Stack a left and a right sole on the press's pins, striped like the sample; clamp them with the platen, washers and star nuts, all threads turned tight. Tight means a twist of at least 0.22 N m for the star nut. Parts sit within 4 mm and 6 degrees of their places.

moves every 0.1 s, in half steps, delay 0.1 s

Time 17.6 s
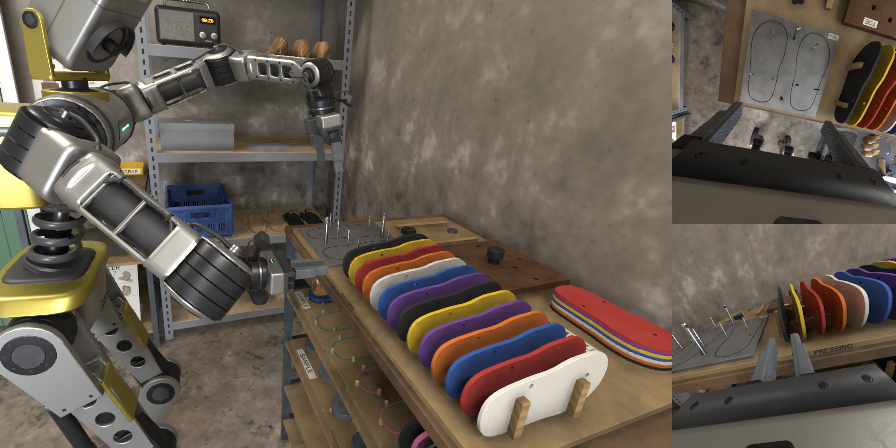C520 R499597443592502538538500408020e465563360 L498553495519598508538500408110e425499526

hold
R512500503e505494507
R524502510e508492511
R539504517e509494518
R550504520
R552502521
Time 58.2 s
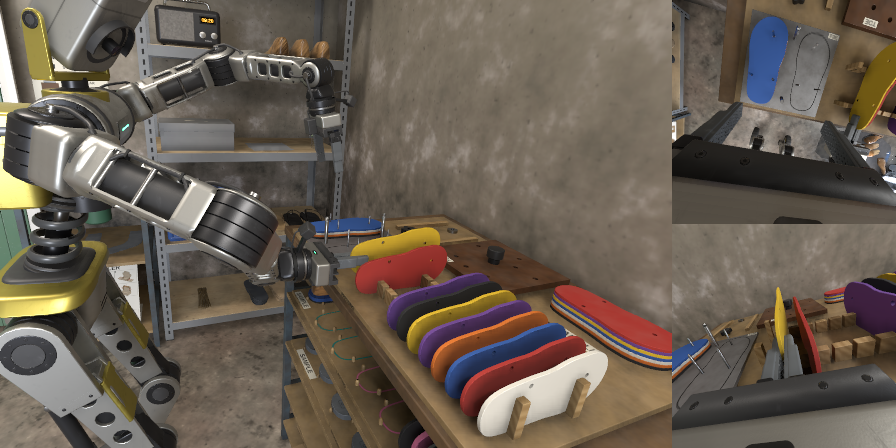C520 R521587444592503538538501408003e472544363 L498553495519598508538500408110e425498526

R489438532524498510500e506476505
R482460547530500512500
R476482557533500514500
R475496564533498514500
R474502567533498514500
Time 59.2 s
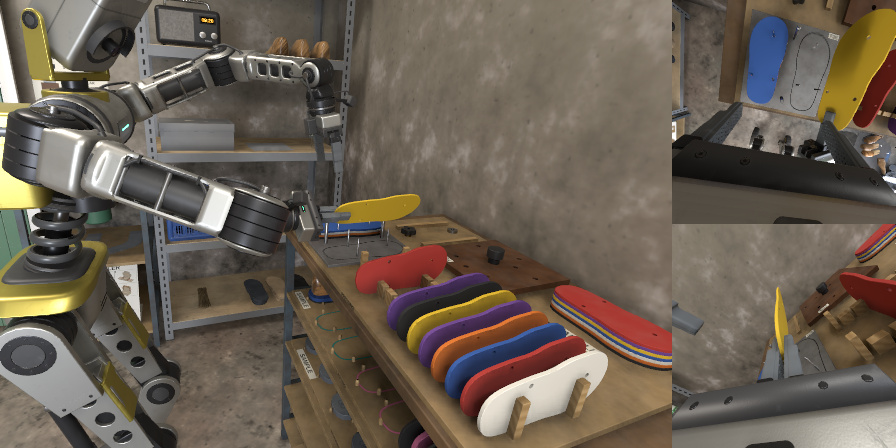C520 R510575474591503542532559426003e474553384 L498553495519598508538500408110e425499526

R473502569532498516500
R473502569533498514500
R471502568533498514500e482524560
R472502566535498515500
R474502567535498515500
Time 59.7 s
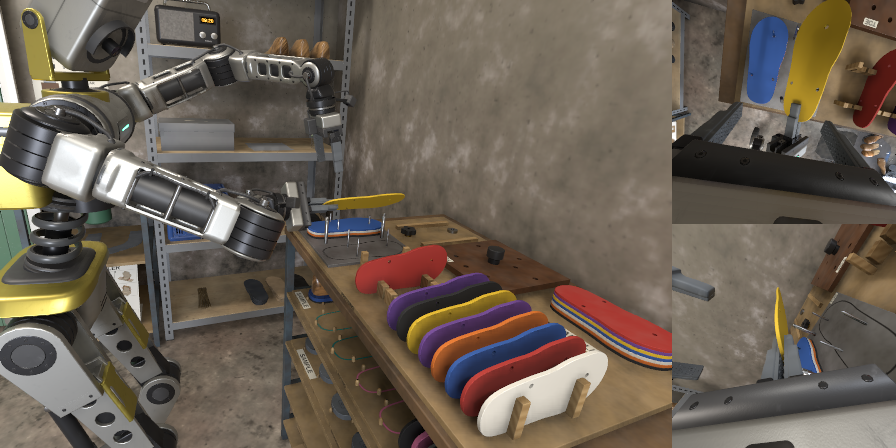C520 R503576490590503544524581446003e470559397 L498553495519598508538500408110e425498526

R474506567532498516500
R473508565532498516500
R475514559533498514500
R481524544533498514500
R488536530532498516500e472522524
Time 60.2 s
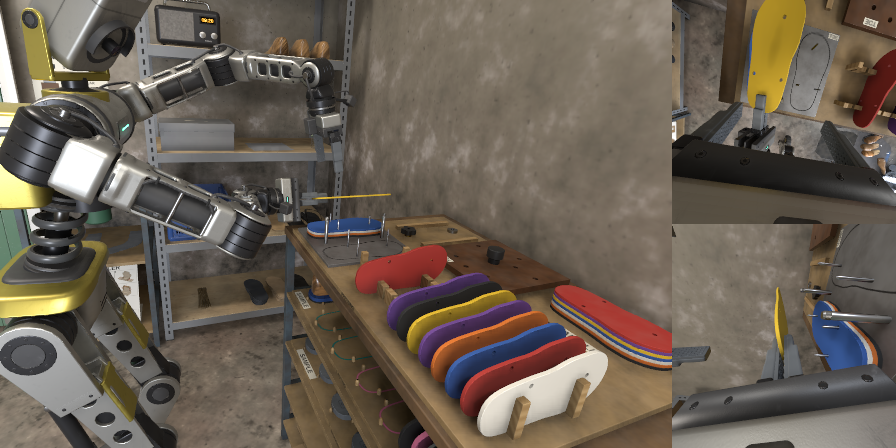C520 R496578509589501546510597478003e460568414 L498553495519598508538500408110e425498526

R494544513529498514500
R498546504526498511500
R501538498517500506500
R501524498507500504500
hold
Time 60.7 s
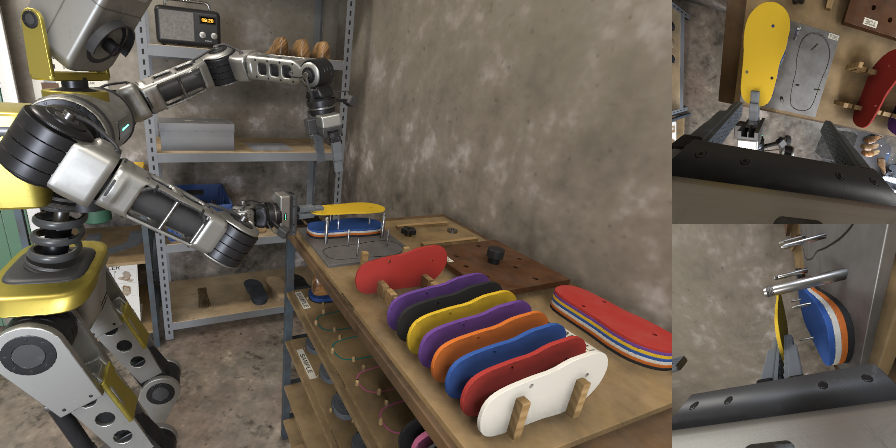C520 R495589512588500547500600500003e455573416 L498553495519598508538500408110e425498526

hold
R500500500500500500500
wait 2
R500502500
R500506500
R500510500500498500500
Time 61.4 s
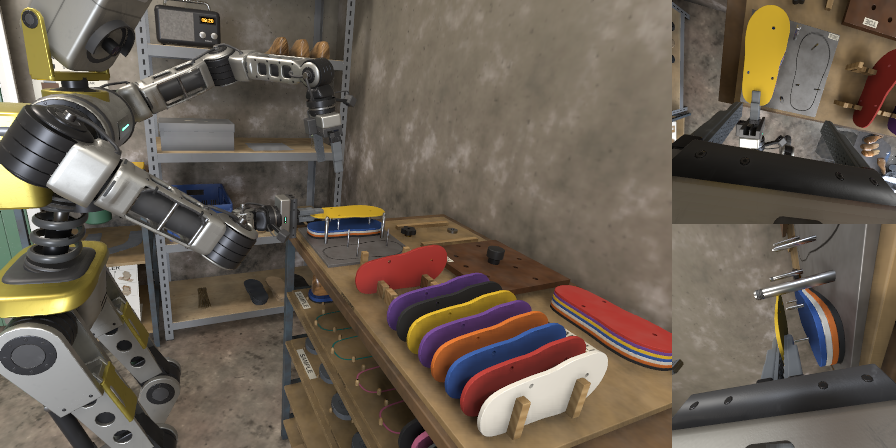C520 R495590511588500547500600500003e455574416 L498553495519598508538500408110e425498526

R501514498501498503500
R501516498
R500516500498500504500
R497514501497500505500
R498510499496500507500
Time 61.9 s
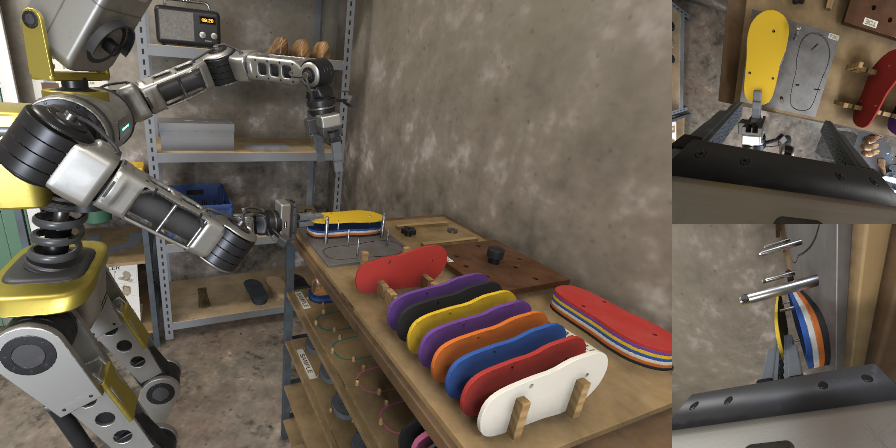C520 R495594511588503548497600499003e454575415 L498553495519598508538500408110e425498526

R500506500497500505500
R500504500498500504500
hold
R500500500
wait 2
R500498500500500500510
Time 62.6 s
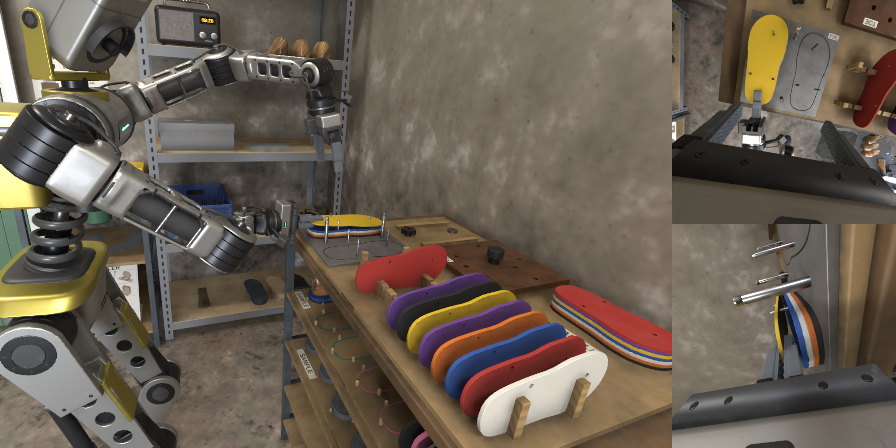C520 R494595511588507548493600498003e454575415 L498553495519598508538500408110e425498526

R500498500500500500504
R496498498
R487498494500500500507
R473494487
R454494475498500499500e504508482
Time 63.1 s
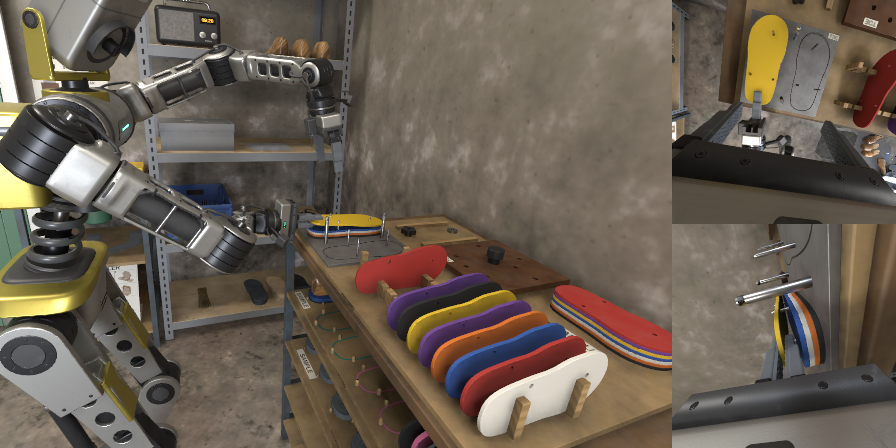C520 R493594511588507548493600498013e454576414 L498553495519598508538500408110e425498526

R454496457491500496504e510506470
R463496439484500492500
R478498422478500487503
R495500411470502483500
R513500406466502483500e532482425
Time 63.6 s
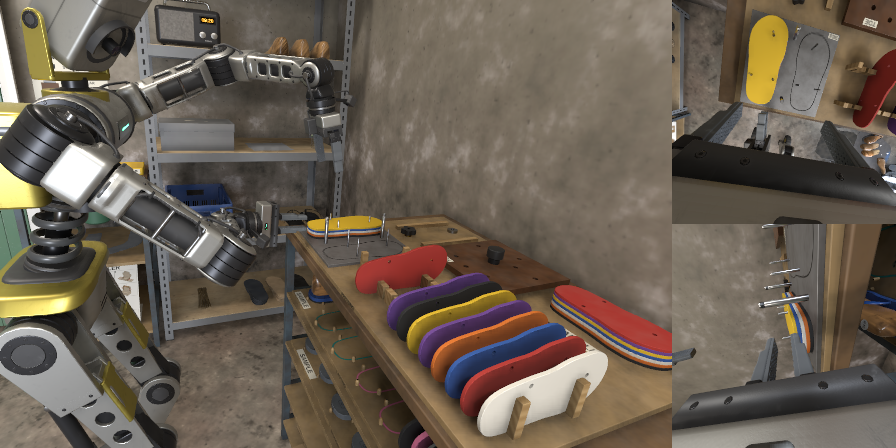C520 R483593495588507547500599484020e459577400 L498553495519598508538500408110e425498526

R524502405466500483500e536472422
R533502405467500481500e531468419
R537502407465502481500e525466421
R539502408465502481500e520464423
R539502408466500483500e515462420
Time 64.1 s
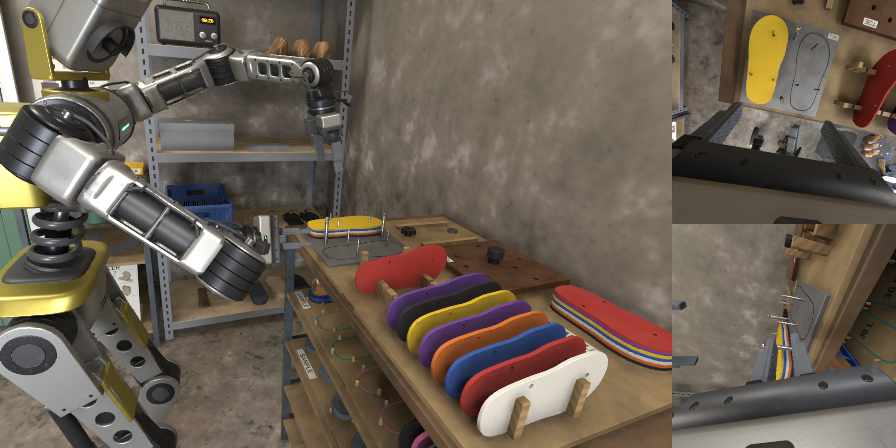C520 R491594470589507544515587454020e466568379 L498553495519598508538500408110e425499526

R538500409466500483500e507460421
R538502409466502483500e503458426
R536504408466502483500e498458428
R536502408467500481500e491460427
R539500408467500481500e487458427
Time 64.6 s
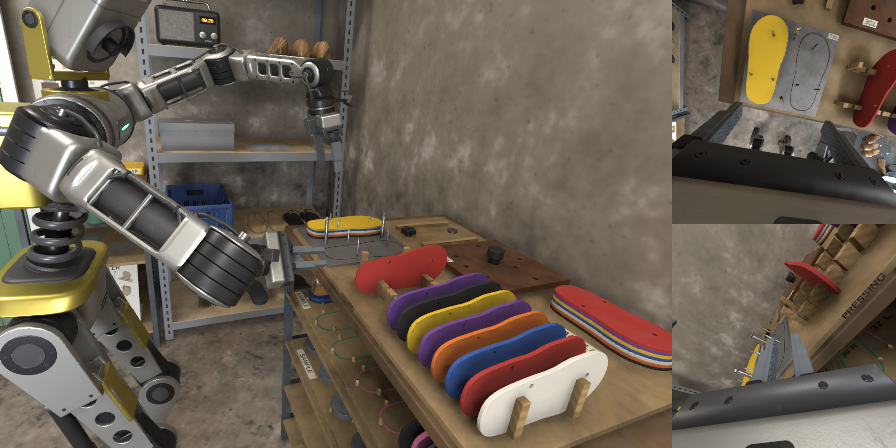C520 R501595445591507541527565429020e466557358 L498553495519598508538500408110e425498526

R539502408466500483500e482456431
R536502408466500483500
R536502408466502483500
R540502410467502481500
R541504411469500482500e463478444
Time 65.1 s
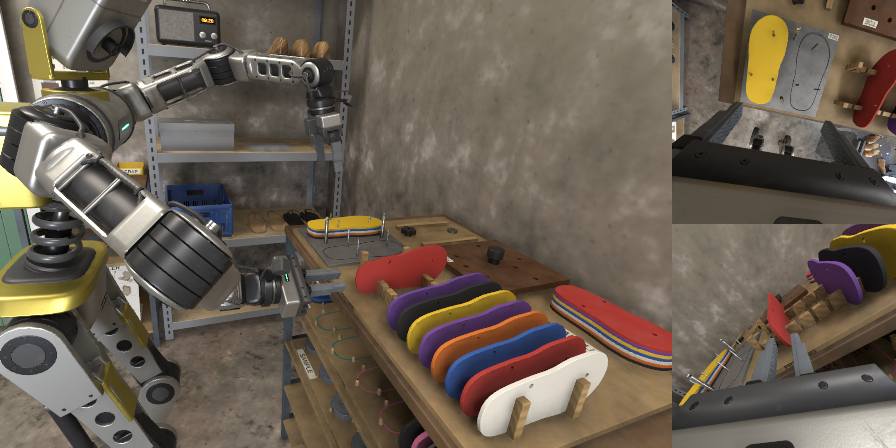C520 R510595420592505539535534413020e460547341 L498553495519598508538500408110e425498526

R547506418468500484500e465484454
R556510427468502484500e478486472
R564512447473500487500e496490494
R567510473480500490500
R564506496489500495500
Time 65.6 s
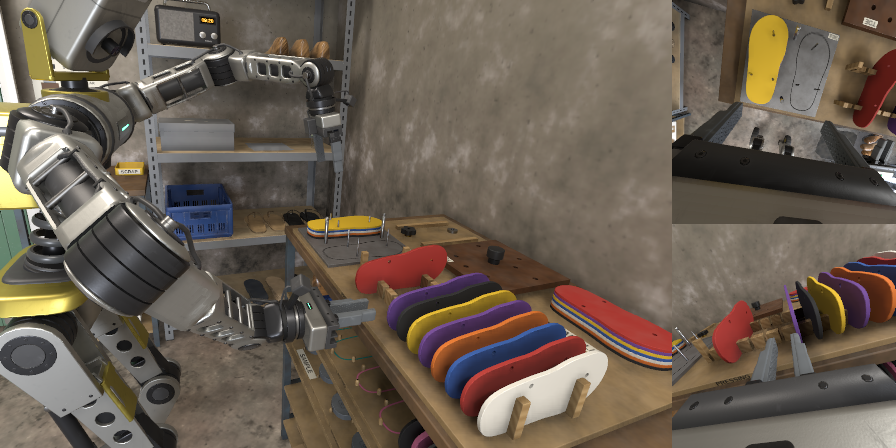C520 R525597402592503539539504408020e456544335 L498553495519598508538500408110e425498526

R558502513
R545500518
R527500513500502500500
R513502504
R505502503
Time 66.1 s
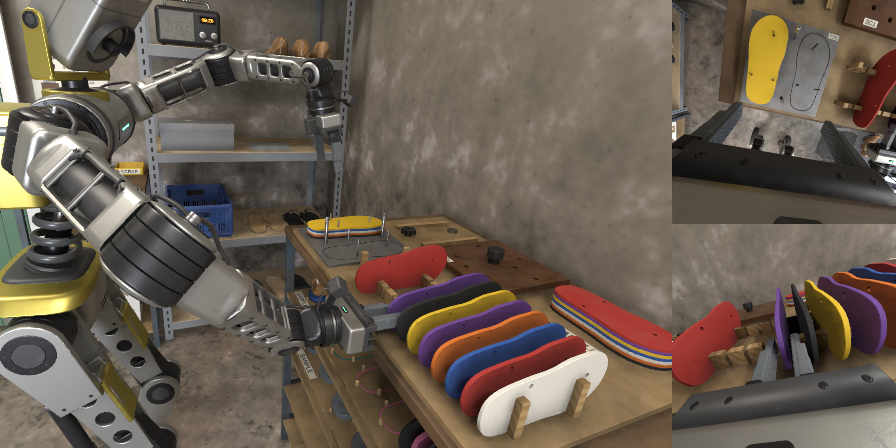C520 R537598404592502538538500408020e460545340 L498553495519598508538500408110e425498526

hold
hold
hold
R498500499500500500480
hold
hold
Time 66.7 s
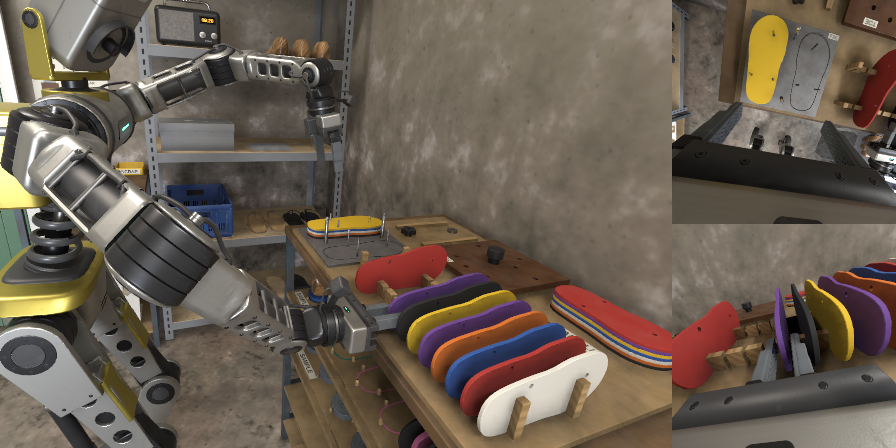C520 R537598404593502538538500407004e460545340 L498553495519598508538500408110e425498526

hold
R500494500
R500486500
R502466501
R500442500e490470480
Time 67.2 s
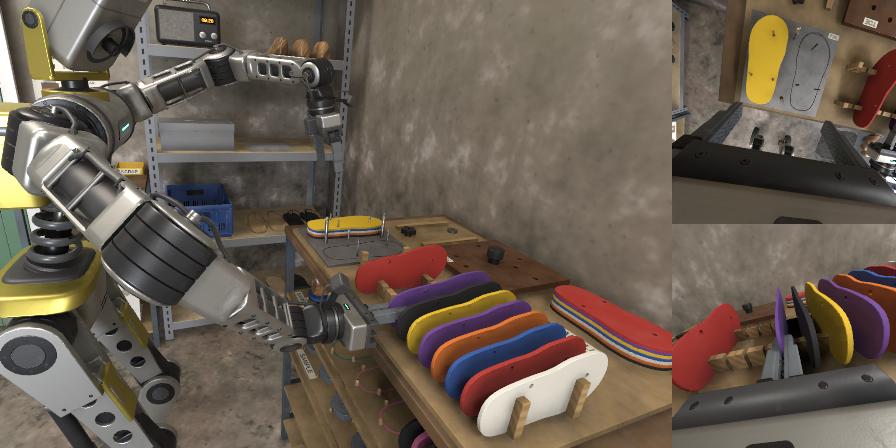C520 R537595404593503538538500407003e459544339 L498553495519598508538500408110e425498526

R499420502e485458472
R498408504502500501500
R495408515509498504500
R488420534517498506500
R477444556524498510500
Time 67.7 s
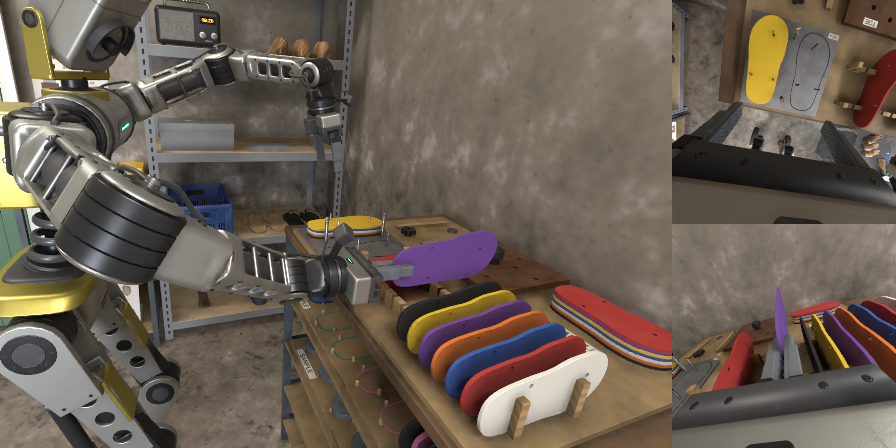C520 R536572408592503539538507408003e455534332 L498553495519598508538500408110e425498526

R469470576530500512500
R464488592531500513500e543502548
R461500597532498516500
R461502597532498516500
R461504597533498514500
